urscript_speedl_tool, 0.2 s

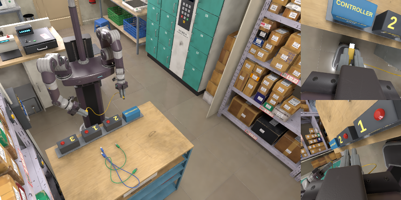R -420 1162 1010, 75 66 6, -64 74 -22, 7. L -171 1195 1259, 8 95 -31, -76 -14 -63, 15. Base. Camera 1358, 4 70 71, 100 -5 0

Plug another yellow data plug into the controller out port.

speedl(in_tool([-0.074, 0.082, 0.119, 0.87, -0.44, 0.09]), a=5) # right
rq_move(255) # right
speedl(in_tool([-0.084, -0.031, 0.197, 0.12, 0.21, 0.18]), a=5) # left
rq_move(255) # left
set_base([0.000, 0.000, 0.00])
